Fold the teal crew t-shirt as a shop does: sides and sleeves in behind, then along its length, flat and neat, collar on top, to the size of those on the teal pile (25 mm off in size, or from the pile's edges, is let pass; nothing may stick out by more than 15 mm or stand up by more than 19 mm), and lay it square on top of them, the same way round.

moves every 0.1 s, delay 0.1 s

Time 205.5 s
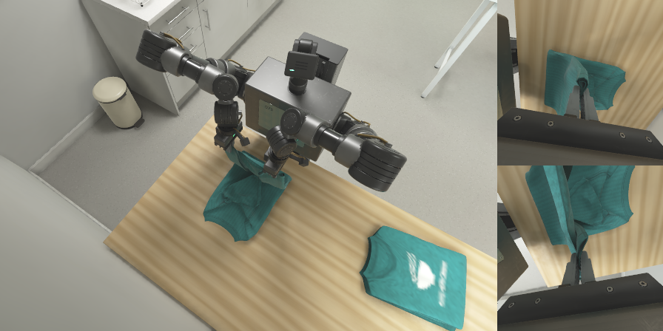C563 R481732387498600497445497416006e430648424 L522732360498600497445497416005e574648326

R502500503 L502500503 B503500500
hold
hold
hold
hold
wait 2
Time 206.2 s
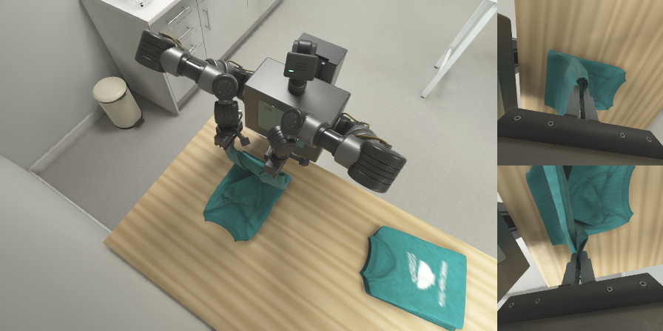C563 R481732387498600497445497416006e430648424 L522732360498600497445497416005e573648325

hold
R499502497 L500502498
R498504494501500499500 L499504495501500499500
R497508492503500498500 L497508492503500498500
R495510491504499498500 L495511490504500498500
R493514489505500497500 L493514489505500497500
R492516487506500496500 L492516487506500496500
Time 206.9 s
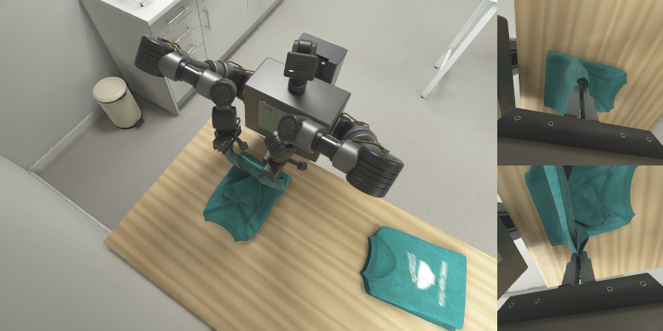C563 R479735384500600501446501416006e428652419 L521735357501600501445501416005e572652321

R491519486507500496500 L491519486507500496500
R490521484507500496500 L490521484507500496500
R490521483507500495500 L490521483507499495500
R490521483507500495500 L490521484507500495500
R489521484507500495500 L490521485507500495500
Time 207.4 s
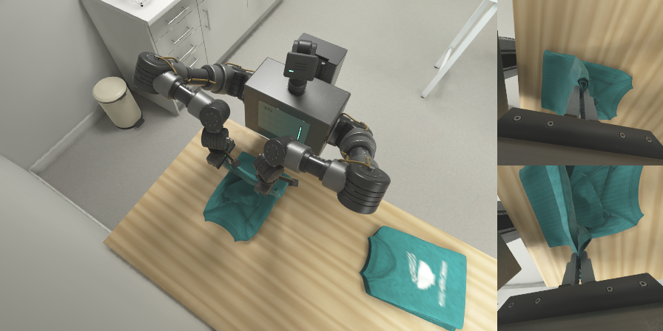C563 R475745377508599513446516417006e424662411 L516745350509599513447516417005e566662315

R490521485507500495500 L490521485508500496500
R490521485507500495500 L490521484508500495500
R491521485508500495500 L491521484508500495500
R491521485508500496500 L490521485507500495500
R491521485508500495500 L491521485507500496500e484515499
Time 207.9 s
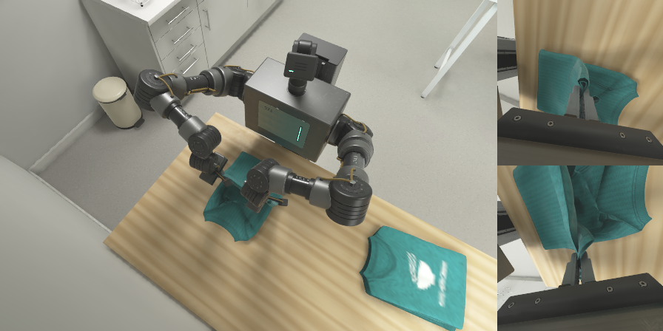C563 R470755370517595526448531420006e424671402 L512755343517595526448531420005e559672312

R491521485507500495500 L491521485507500496500
R491521486507500495500 L491521486507500495500
R491521486507500496500 L491521487507500495500
R491521487507500496500 L491521487507500495500
R492520487507500496500 L492520487507500496500
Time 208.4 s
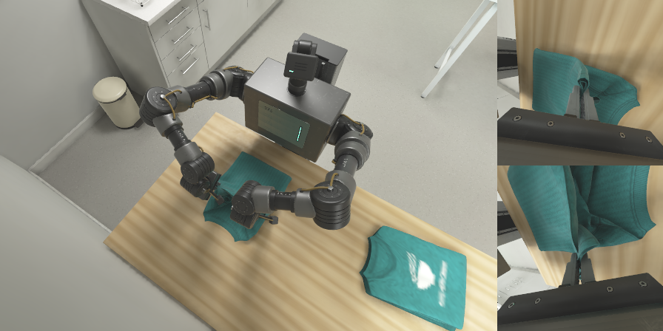C563 R465765362524590537451544425006e428680392 L507765336525590537451545425005e549680313

R494518488506500496500 L493518489507500496500
R495516490506500496500 L495516491506500496500
R495513492504500497500 L495513492504500497500
R496509495503500498500 L496509494503500498500
R498506497502500499500 L498506496
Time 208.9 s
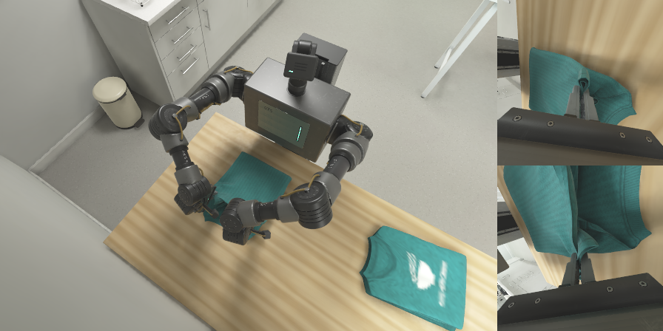C563 R462773357530584545455554429006e435686384 L504773331530584546454555430005e540687316

R499503499
R500501499
L500500500
hold
hold
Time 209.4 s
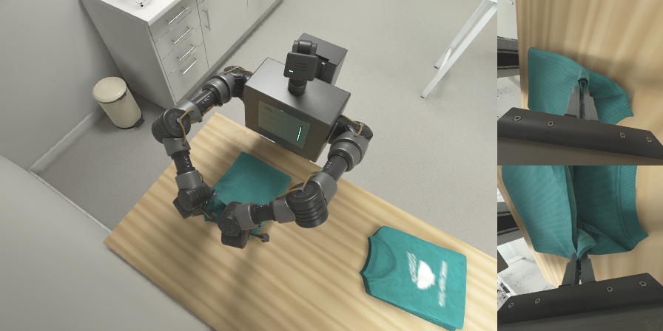C563 R462774357530583547455556430006e436687383 L503774330530583547455556430005e539688316

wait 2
R499501499501500500500 L499501499501500499500
R498504498501500499500 L498504498
R498507496502500499500 L497507496502500499500
R497509494502500499500 L497508494502500499500
R497509494502500499500 L497509494502500498500
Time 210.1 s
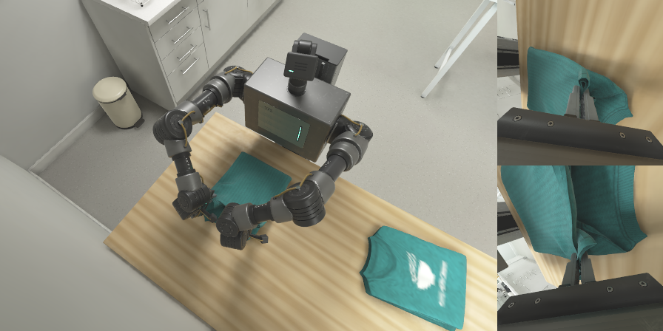C563 R461776356531582548455557431006e438688382 L503776329531582548455557431005e537689317

R496509494502500499500 L497510494502500498500
R496510495502500498500 L496510495
R496510494502500498500 L496509494502500499500
R497508495 L497507495
R498505496501500500500 L498506496
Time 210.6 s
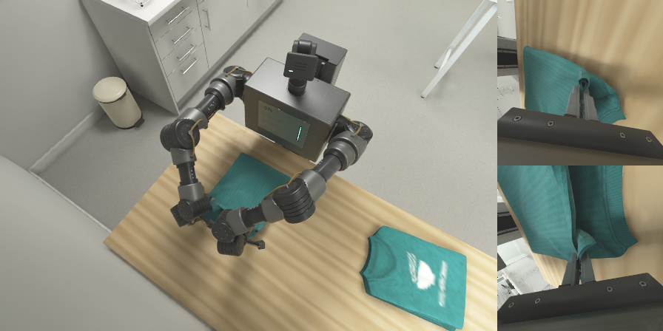C563 R459781353533579551457561433006e444694376 L501781326533579551457561433005e530695322

hold
R500501500
L500500500
hold
hold
L500500500501500500500
